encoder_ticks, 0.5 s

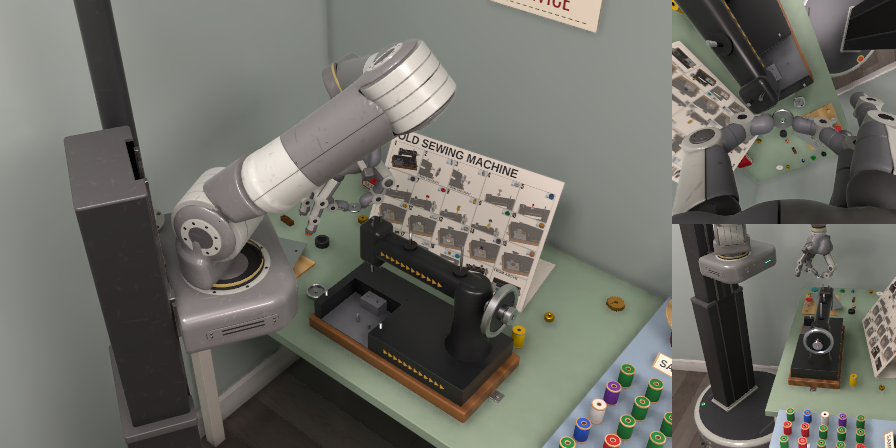R joints 39 48 88 137 -81 71 -106, 353 198 308, 2 0 -100, -100 6 -2, 22, tips 0 -25 158, 30 95 177, 0 20 160, -30 94 176. Torso joints 863. Base. Camera -83 -1069 1321, 24 75 -62, 95 -32 -2
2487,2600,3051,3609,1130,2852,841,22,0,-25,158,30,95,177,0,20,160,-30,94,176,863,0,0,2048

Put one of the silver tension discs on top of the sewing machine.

2614,2625,3020,3553,1117,2874,622,7,0,-21,157,30,95,176,0,13,158,-30,94,176,863,0,0,2048
